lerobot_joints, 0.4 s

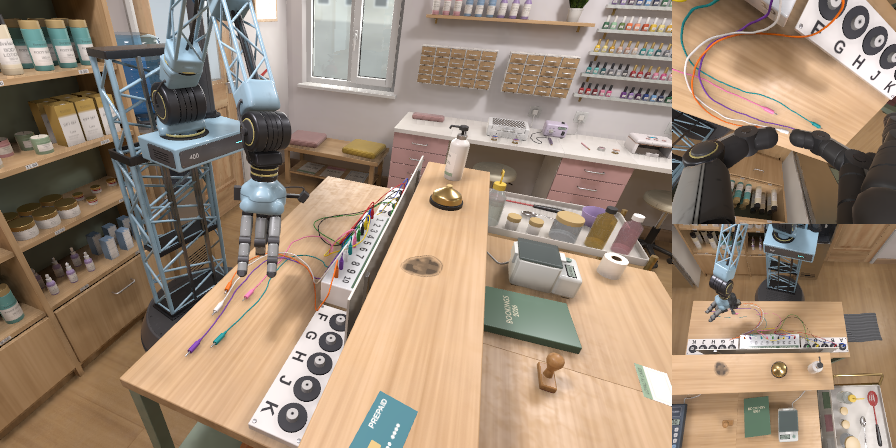R joints 10 32 -10 111 -3 35 34, 644 -233 176, 0 -13 -99, 63 -77 11, 13, tips 0 -20 158, 30 125 157, 0 17 160, -30 121 160. Torso joints 594. Camera 1168 -727 682, -46 72 -52, 83 56 4
{"j1.pos": 10.2, "j2.pos": 31.8, "j3.pos": -10.5, "j4.pos": 110.6, "j5.pos": -2.9, "j6.pos": 35.4, "j7.pos": 34.2, "grip.pos": 9, "thumb_x.pos": 0.0, "thumb_y.pos": -19.5, "thumb_z.pos": 157.9, "index_x.pos": 30.3, "index_y.pos": 124.7, "index_z.pos": 156.6, "middle_x.pos": 0.0, "middle_y.pos": 16.9, "middle_z.pos": 160.2, "ring_x.pos": -30.3, "ring_y.pos": 121.3, "ring_z.pos": 160.0, "t1.pos": 593.6}

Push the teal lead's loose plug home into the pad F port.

{"j1.pos": 6.9, "j2.pos": 36.4, "j3.pos": -21.0, "j4.pos": 106.1, "j5.pos": 12.3, "j6.pos": 39.4, "j7.pos": 67.9, "grip.pos": 9, "thumb_x.pos": 0.0, "thumb_y.pos": -18.9, "thumb_z.pos": 157.2, "index_x.pos": 30.3, "index_y.pos": 124.7, "index_z.pos": 156.6, "middle_x.pos": 0.0, "middle_y.pos": 17.2, "middle_z.pos": 160.3, "ring_x.pos": -30.3, "ring_y.pos": 124.6, "ring_z.pos": 156.7, "t1.pos": 593.6}
